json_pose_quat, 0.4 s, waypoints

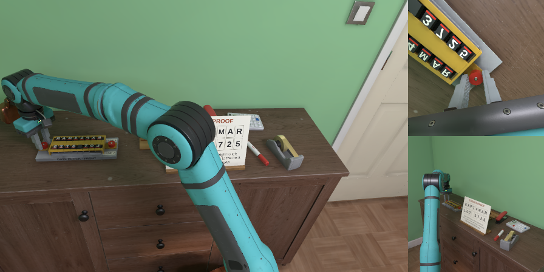R 506 741 37, 0 0 -100, -89 45 0, 24. Camera -249 284 745, 76 -9 -64, -4 -99 9
{"arm": {"position": [0.506, 0.741, 0.037], "rotation": [0.001, 0.525, -0.851, 0.000], "gripper": 0.024}}

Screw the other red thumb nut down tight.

{"arm": {"position": [0.506, 0.742, 0.037], "rotation": [0.002, 0.736, -0.677, 0.002], "gripper": 0.039}}
